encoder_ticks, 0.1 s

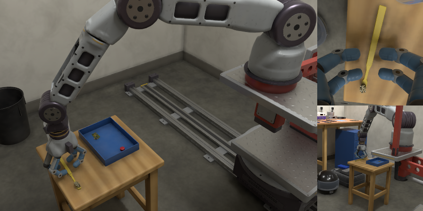R joints 25 75 69 0 36 144, 929 -283 483, 0 -1 -100, -98 -21 0, 26, tips 18 -21 130, 18 21 129, -18 21 129, -18 -21 129. Torso joints 262. Camera 1126 491 1255, -49 -66 -57, -80 59 0
2330,2898,2838,2043,2453,3682,26,18,-21,130,18,21,129,-18,21,129,-18,-21,129,262

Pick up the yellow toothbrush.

2330,2919,2823,2043,2445,3682,17,18,-14,127,18,9,124,-18,9,124,-18,-9,124,262
